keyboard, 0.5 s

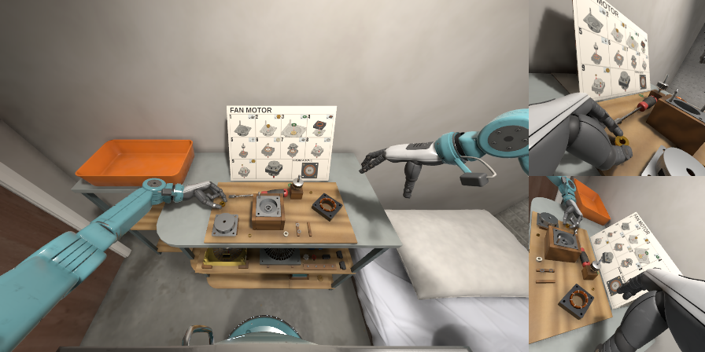R 323 357 314, 0 100 0, -65 0 76, 96, tips 15 -12 123, 21 106 124, 4 106 125. L -160 547 370, 77 49 -41, -47 0 -88, 7, tips 15 -32 124, 15 -64 125, 7 -45 63. Base. Head 0 47. Camera 575, 0 73 68, 100 0 0

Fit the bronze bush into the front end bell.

L> f2 x7
